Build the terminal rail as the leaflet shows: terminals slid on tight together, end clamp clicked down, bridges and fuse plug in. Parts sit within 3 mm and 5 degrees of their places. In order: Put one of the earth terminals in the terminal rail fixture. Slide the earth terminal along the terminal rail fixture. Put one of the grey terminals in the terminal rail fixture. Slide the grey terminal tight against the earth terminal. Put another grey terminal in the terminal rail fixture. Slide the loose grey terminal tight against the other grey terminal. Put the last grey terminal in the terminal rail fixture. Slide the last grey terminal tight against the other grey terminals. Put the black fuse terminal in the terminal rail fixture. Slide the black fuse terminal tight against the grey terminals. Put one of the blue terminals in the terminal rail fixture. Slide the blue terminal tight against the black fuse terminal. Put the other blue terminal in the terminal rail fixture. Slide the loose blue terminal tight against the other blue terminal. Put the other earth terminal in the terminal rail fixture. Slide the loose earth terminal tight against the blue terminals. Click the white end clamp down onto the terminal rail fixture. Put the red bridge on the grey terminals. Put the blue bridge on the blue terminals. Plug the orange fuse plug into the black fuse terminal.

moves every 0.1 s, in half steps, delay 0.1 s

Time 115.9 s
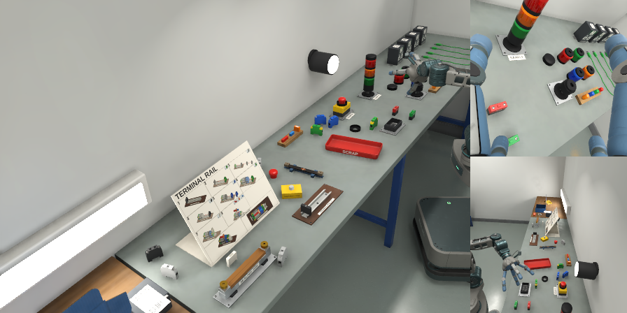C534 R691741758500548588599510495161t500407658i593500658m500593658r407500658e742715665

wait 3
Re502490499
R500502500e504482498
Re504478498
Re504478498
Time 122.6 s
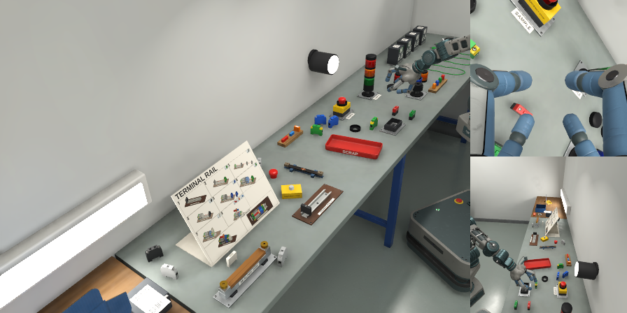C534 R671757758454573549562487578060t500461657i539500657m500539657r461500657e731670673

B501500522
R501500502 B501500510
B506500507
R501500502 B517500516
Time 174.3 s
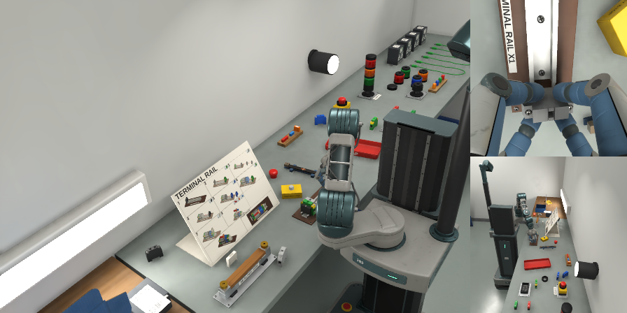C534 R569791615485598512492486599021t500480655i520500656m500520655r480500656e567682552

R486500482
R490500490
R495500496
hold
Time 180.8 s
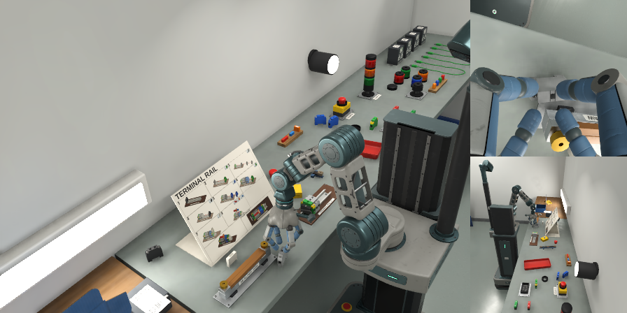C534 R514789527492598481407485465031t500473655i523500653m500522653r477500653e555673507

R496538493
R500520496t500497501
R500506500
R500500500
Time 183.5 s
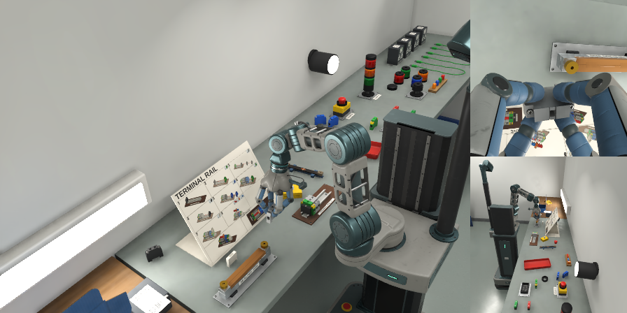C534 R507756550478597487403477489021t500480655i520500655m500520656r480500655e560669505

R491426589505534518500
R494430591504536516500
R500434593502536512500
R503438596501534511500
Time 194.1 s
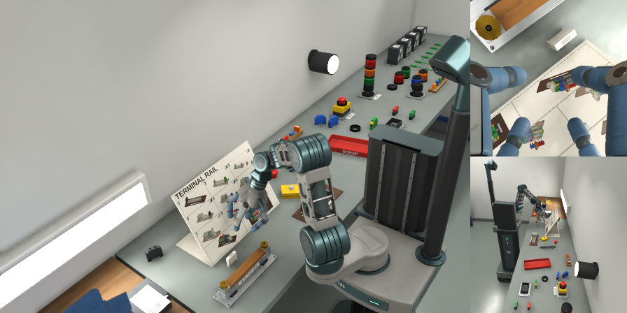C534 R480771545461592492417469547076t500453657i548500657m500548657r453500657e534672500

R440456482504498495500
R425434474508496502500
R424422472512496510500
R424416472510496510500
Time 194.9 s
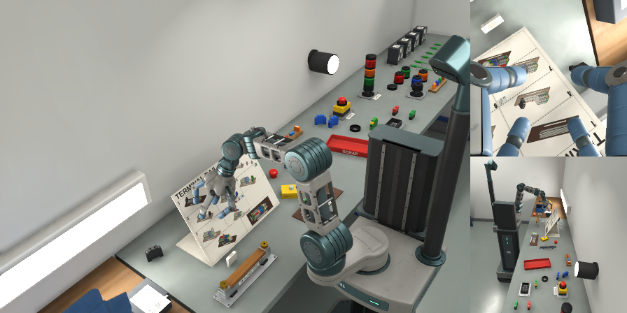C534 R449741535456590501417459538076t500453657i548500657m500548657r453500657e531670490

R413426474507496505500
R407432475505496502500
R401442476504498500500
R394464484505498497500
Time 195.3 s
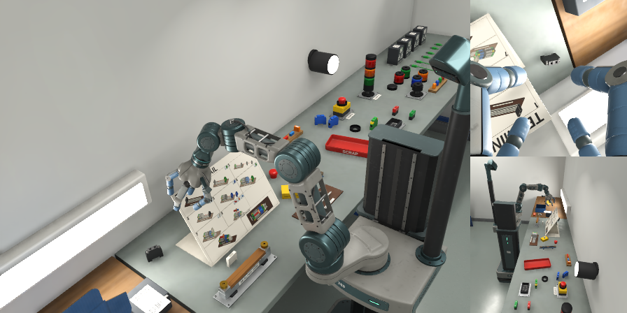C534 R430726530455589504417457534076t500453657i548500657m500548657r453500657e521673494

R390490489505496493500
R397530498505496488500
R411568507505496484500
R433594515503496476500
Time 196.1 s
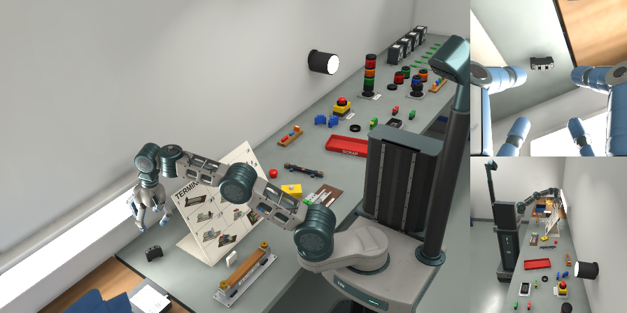C534 R402754533483598506406482528076t500453657i548500657m500548657r453500657e480704507

R497586511
R500550509
R501516502
hold
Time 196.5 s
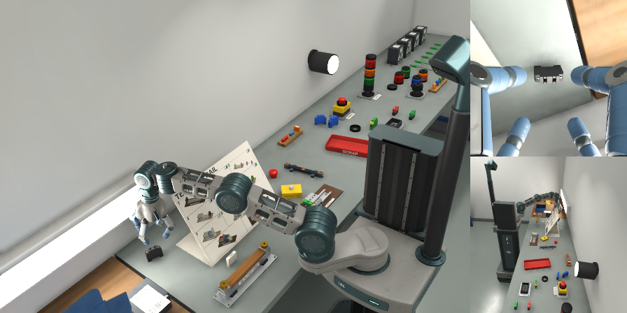C534 R401766534485599507405483528076t500453657i548500657m500548657r453500657e479708507

hold
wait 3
R498500501
hold
hold
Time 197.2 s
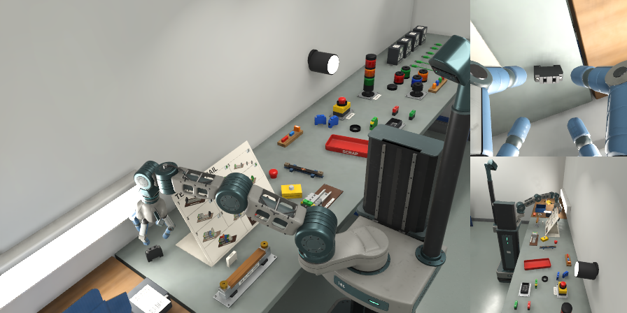C534 R401766534484599507405483528076t500453657i548500657m500548657r453500657e479708507

R500498500
hold
R496516505t500511500i489500500m500489500r510500500
R489548513t500505500i492500499m500492499r508500499
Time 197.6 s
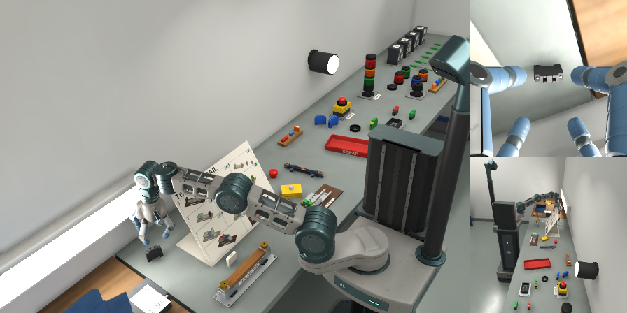C534 R401767535484599507405483528073t500455657i546500657m500546657r454500657e479708507

R484572517502498499500i497500500m500497500r503500500
R484580517t500504500i496500500m500496500r504500500
R486578512
R489570508
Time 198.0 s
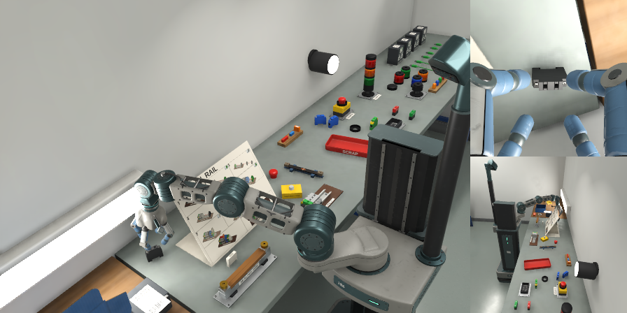C534 R398781538485599507405484527061t500461657i540500657m500540657r460500657e476717510

R491560505t500504499i493500498m500493498r507500498
R492550502t500512496i481500494m500480494r520500494
R495534503t500504499i494500499m500494499r506500499
R496516502t500496502i505500502m500505502r495500502
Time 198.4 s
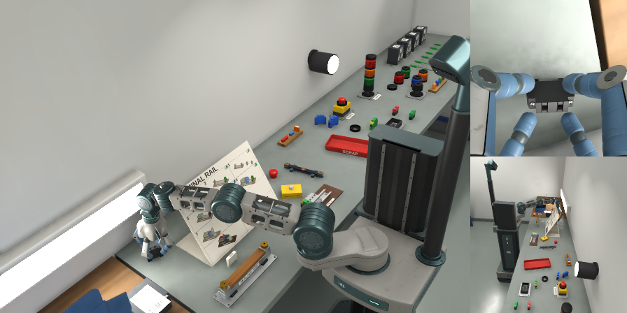C534 R396793539485599508405483527040t500470655i528500654m500528654r472500654e474723512

hold
hold
Ri503500501m500503501
Rt500513499i489500500m500489500r511500500
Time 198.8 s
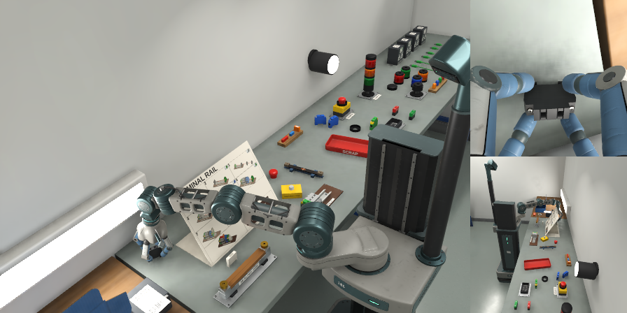C534 R396794539485599508405483527054t500463658i536500657m500536657r464500657e474723512

Ri489500500
Rt500513500i488500500m500488500r512500500
Rt500502500i496500499m500496499r504500499
Rt500509496i486500494m500486494r514500494
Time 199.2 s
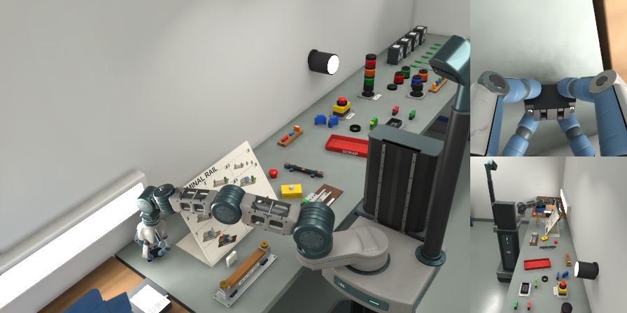C534 R396794539485599508405483527030t500477657i525500657m500525657r475500657e474723512

Rt500516491i475500487m500475487r525500487
Rt500521489i470500483m500470483r530500482
Ri473500484m500473484r528500484
Rt500518491r527500484
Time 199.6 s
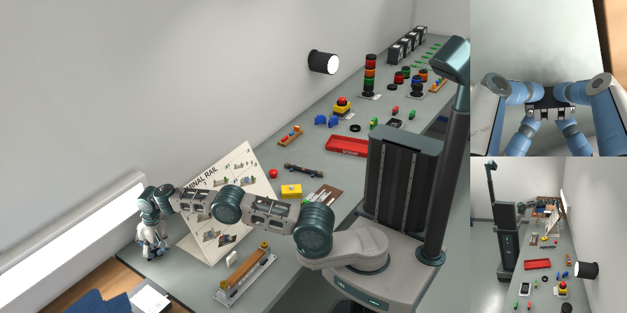C534 R396794539485599508405483527021t500480655i520500655m500520655r480500655e474723512

hold
Rt500517491
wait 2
R514476497
R525450496
R526422493501502502500
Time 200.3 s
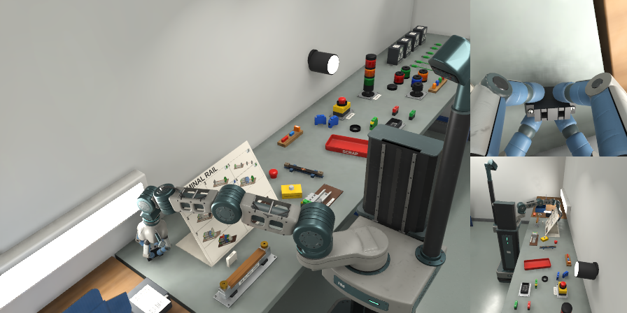C534 R397791539484599507405483527021t500480655i520500655m500520655r480500655e476718510

R519408497
R504396500497506504500
R493390504498510508500
R484386508500512521500
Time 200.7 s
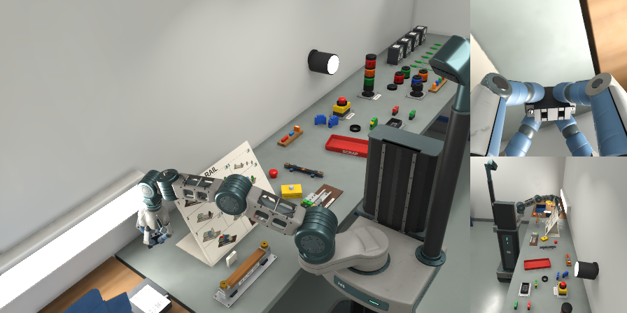C534 R400771538482598507407480530021t500480655i520500655m500520655r480500655e480707509

R480386506501512531500e538450491
R482386505501512531500e531458495
R480386506499512523500e516470509
R480388509496514518500e504476525
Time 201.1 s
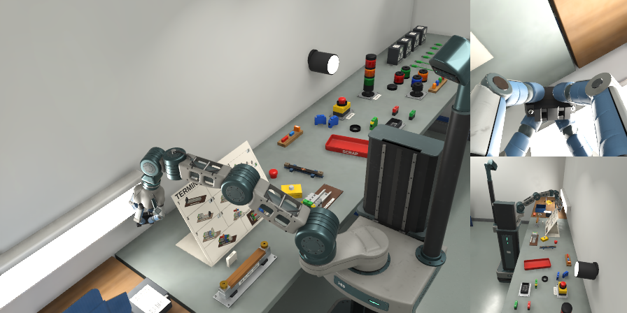C534 R395747539464593510415463538021t500480655i520500655m500520655r480500655e486699509

R489388508494514514500e500480538
R502388504495512512500
R515394503496512509500
R535430497495510507500
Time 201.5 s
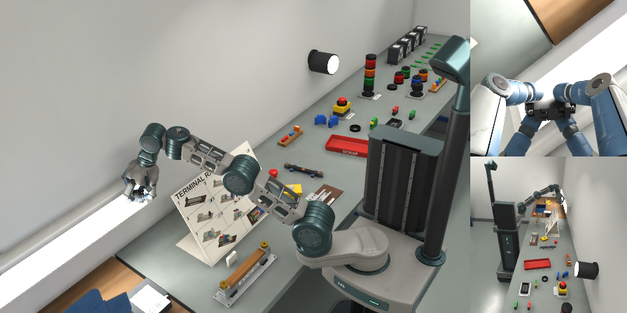C534 R394723541456589512424456547021t500480655i520500655m500520655r480500655e486695516

R553466490496508505500
R566484483496508502500
R575506483496510500500e578450438
R590534486495512498500e588454426
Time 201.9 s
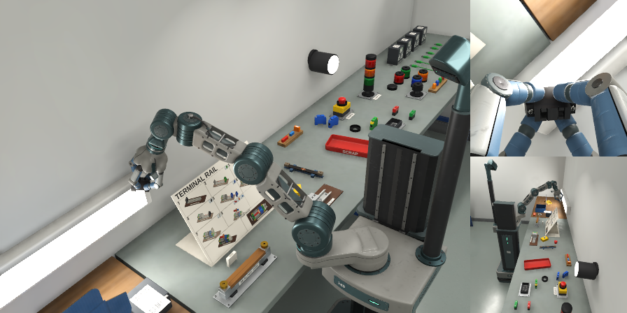C534 R405715539454588512429455554021t500480655i520500655m500520655r480500655e501681507

R601552480495512498500
R600560479495514498500
R595568483495516496500
R591572483495514496500
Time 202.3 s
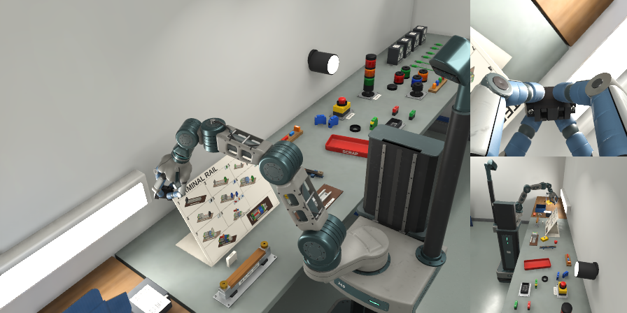C534 R425726535455588513434457562021t500480655i520500655m500520655r480500655e520673492

R590574482495514496500
R590574482497514495500
R587576481498514496500
R585576482497514499500
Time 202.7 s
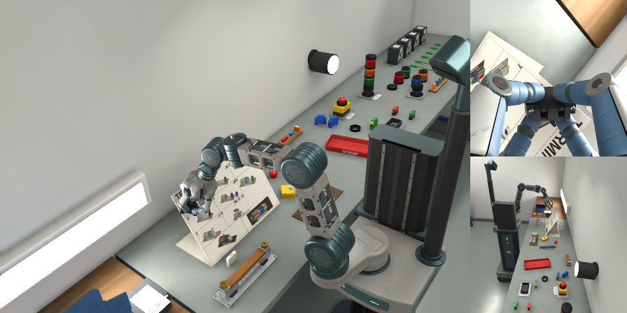C534 R444742531457589515440460569021t500480655i520500655m500520655r480500655e533670482

R579568483498514501500
R567558485498512501500
R544538490500506500500
hold
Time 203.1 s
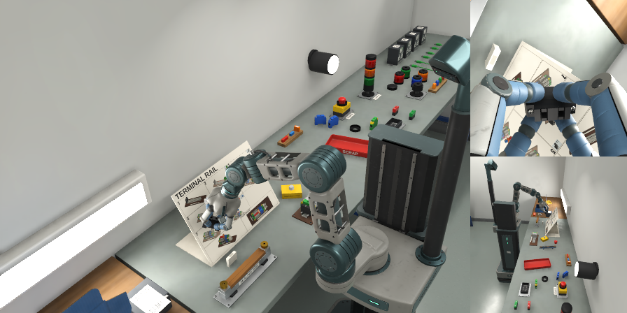C534 R460756527458589517447460575021t500480655i520500655m500520655r480500655e540669476

hold
hold
hold
R500500500t500517492i473499484r527499484 B497500500
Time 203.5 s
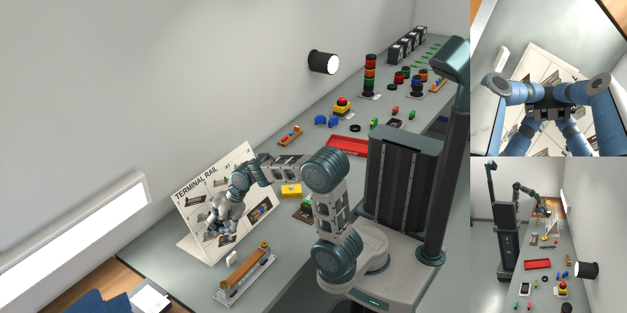C534 R461757527458589518447460575021t500480655i520500655m500520655r480500655e540669476

B491500500
B483500500
Ri473499484r527499484 B475500501
Ri473499484r527499484 B468500501
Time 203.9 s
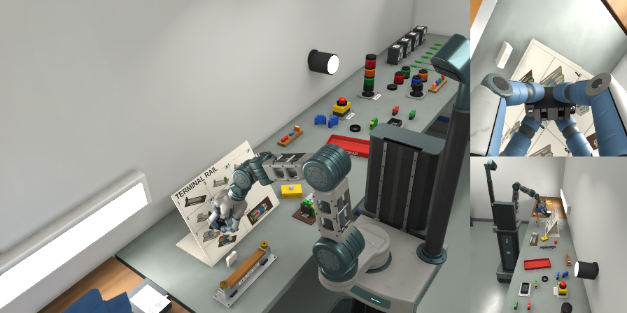C534 R464757531458589518447460575021t500480656i520500655m500520655r480500655e545669482

Ri473499484r527499484 B461500501
Ri473499484r527499484 B454500501
Ri473499484r527499484 B449500502
Ri473499484r527499484 B444500502
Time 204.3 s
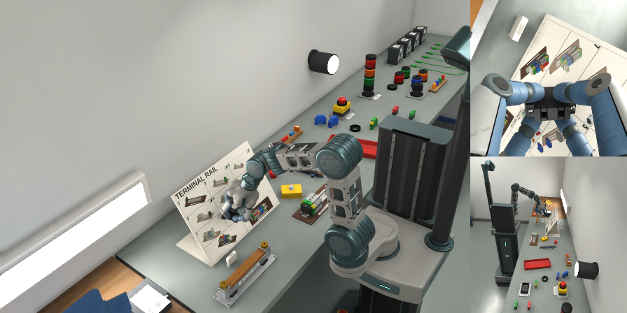C534 R476757545458589518447460575021t500480656i520500655m500520655r480500655e558669497

Ri473499484r527499484 B439500502
Ri473499484r527499484 B436500502
Ri473498484r527498484 B433500502
Ri473498484r527498484 B432500502
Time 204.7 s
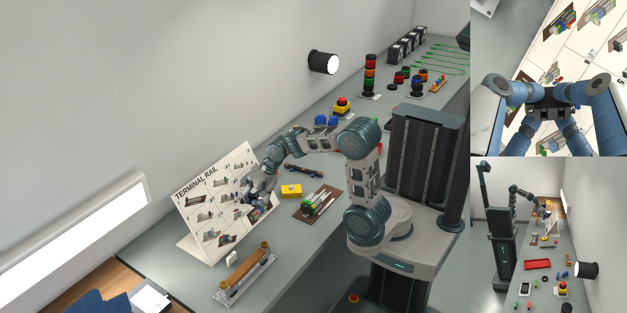C534 R494757566458589517446460574021t500480656i520500655m500520655r480500655e576669518

Ri473498484r527498484 B431500502
Ri473498484r527498484 B431500502
Ri473498484r527498484 B432500502
Ri473498484r527498484 B435500502
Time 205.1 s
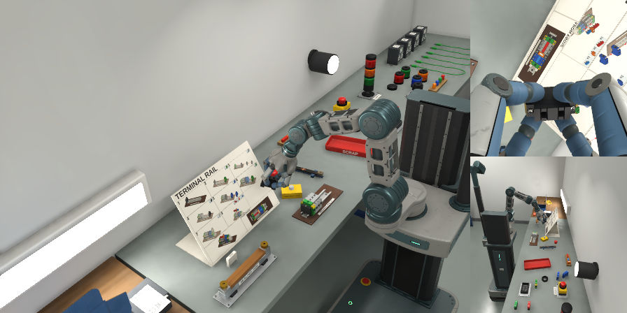C534 R516757592458589517446460574021t500480656i520500655m500520655r480500655e596669542

Ri473498484r527498484 B438500502
Ri473498484r527498484 B442500502
Ri473498484r527498484 B446500502
Ri473498484r527498484 B452500502
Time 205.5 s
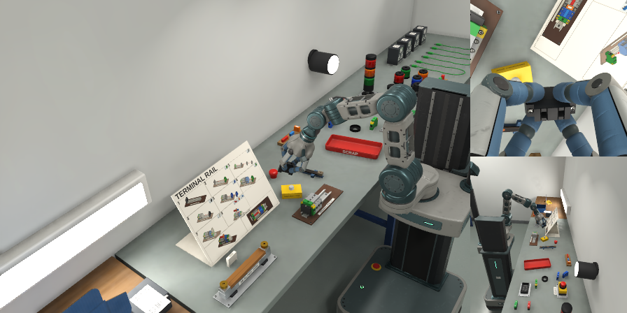C534 R531757610458589517446460574021t500480656i520500655m500520655r480500655e613669562

Ri473498484r527498484 B458500501
Ri473498484r527498484 B465500501
Ri473498484r527498484 B472500500
Ri473498484r527498484 B480500500
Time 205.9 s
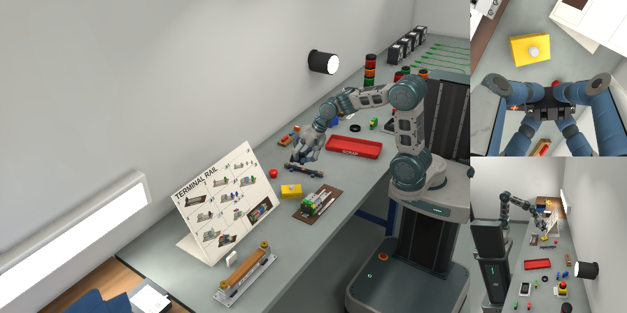C534 R542757623457589517445460574021t500480656i520500655m500520655r480500655e624669574

Ri473498484r527498484 B487500500
Ri473498484r527498484
Ri473498484r527498484
Ri473498484r527498484
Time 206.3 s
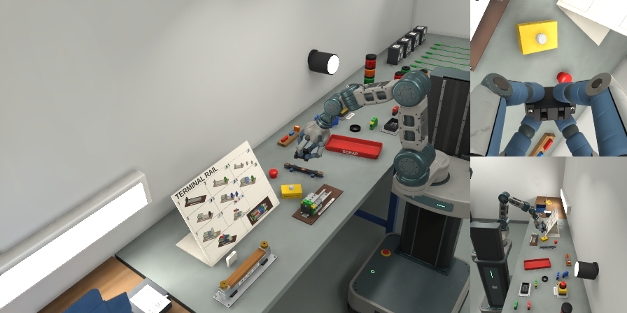C534 R545757626457589516445460574021t500480656i520500655m500520655r480500655e626669577

Ri473498484r527498484
Ri473498484r527498484
Ri473498484r527498484
Ri473498484r527498484
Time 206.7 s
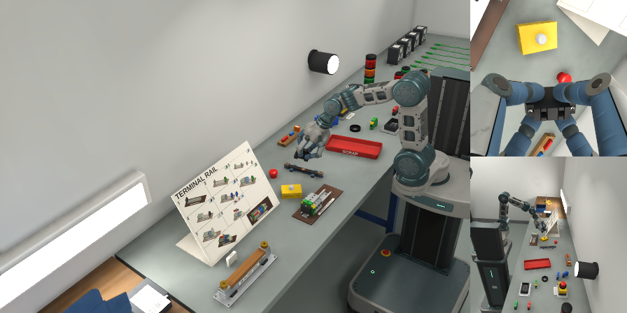C534 R545757626458589517445460574021t500480656i520500655m500520655r480500655e626669577

Ri473498484r527498484
Ri473498484r527498484
Ri473498484r527498484
Ri473498484r527498484
R513510500498506496500i473498484r527498484
R535526497494518489500i473498484r527498484
